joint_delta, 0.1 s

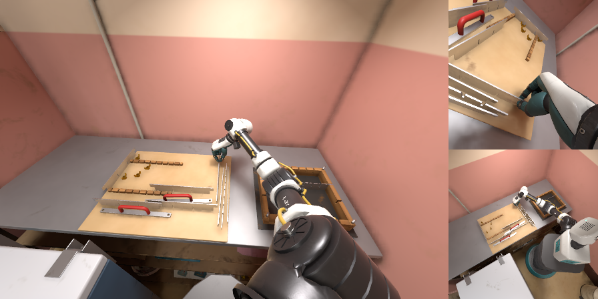R joints 30 47 73 70 -82 -49, 506 -492 56, 0 0 -100, 79 62 0, 0, tips 15 40 124, 16 53 125, 6 45 63, -10 42 57, -22 42 51. Torso joints 358. Base. Head -45 38. Camera 67 -68 630, 53 -56 -64, -71 -70 2

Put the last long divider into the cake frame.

R535474471481472460500t501508497i501492497m500500500r499501499l500500500 B500500500
